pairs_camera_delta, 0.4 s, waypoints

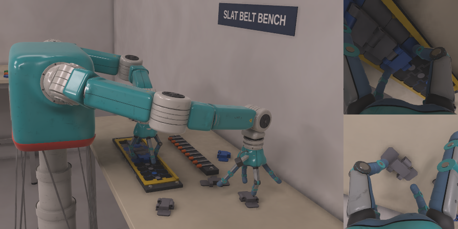R 234 214 1182, -3 96 29, -16 -29 94, 62, tips 0 -38 123, 94 0 111, 0 37 123, -94 0 111. L -97 147 1426, -3 96 29, 93 -7 35, 61, tips 0 37 123, 97 0 108, 0 -37 123, -97 0 108. Base. Camera 586, 3 -96 -29

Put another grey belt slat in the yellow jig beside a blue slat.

R: position x=+0 y=+0 z=+0 grip=+1 thumb thumb_x=+0 thumb_y=+1 thumb_z=+0 index index_x=+3 index_y=+0 index_z=-3 middle middle_x=+0 middle_y=+0 middle_z=+0 ring ring_x=-3 ring_y=+0 ring_z=-3 | L: position x=-2 y=-30 z=+12 rotation rx=-0.1 ry=+2.1 rz=+0.7 grip=+1 thumb thumb_x=+0 thumb_y=+0 thumb_z=+0 index index_x=-1 index_y=+0 index_z=+1 middle middle_x=+0 middle_y=-1 middle_z=+0 ring ring_x=+0 ring_y=+0 ring_z=+0 | base forward=+0 left=+0 turn_left=+0.0
